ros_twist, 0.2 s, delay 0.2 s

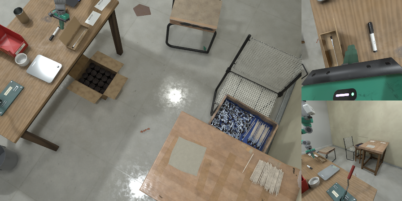R 392 -144 309, 42 2 -91, 6 -100 0, 0. Base. Camera 1046 993 1867, -29 -17 -94, -50 87 0

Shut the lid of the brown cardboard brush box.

twist: {linear: {x: -0.003, y: 0.103, z: 0.005}, angular: {x: 0.00, y: 0.00, z: 0.00}}
gripper: {position: 0.000}
cmd_vel: {linear: {x: 0.000, y: 0.000}, angular: {z: 0.00}}
